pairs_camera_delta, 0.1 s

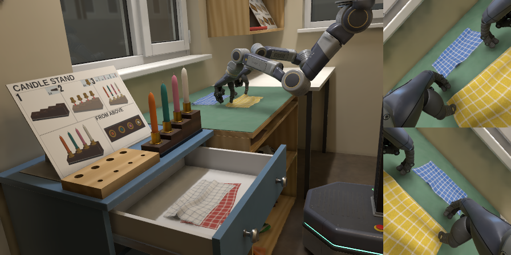R 267 -192 1720, 14 95 26, -93 4 37, 40, tips 15 20 124, 23 74 125, 6 74 126, -10 40 66, -21 39 60. L 170 -135 1555, 13 96 24, 78 5 -62, 40, tips 15 -19 125, 23 -75 126, 6 -74 125, -10 -40 66, -21 -39 59. Base. Camera 1121, -8 -95 -29

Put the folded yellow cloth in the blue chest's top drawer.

R: position x=+1 y=+6 z=+3 grip=+1 thumb thumb_x=+0 thumb_y=+0 thumb_z=+0 index index_x=+0 index_y=+1 index_z=+0 middle middle_x=+0 middle_y=+0 middle_z=+0 ring ring_x=+0 ring_y=+0 ring_z=+0 little little_x=+0 little_y=+0 little_z=+0 | L: position x=+1 y=+7 z=+2 thumb thumb_x=+0 thumb_y=+0 thumb_z=+0 index index_x=+0 index_y=+0 index_z=+0 middle middle_x=+0 middle_y=+0 middle_z=+0 little little_x=+0 little_y=+0 little_z=+0 | base forward=+0 left=+0 turn_left=+0.0
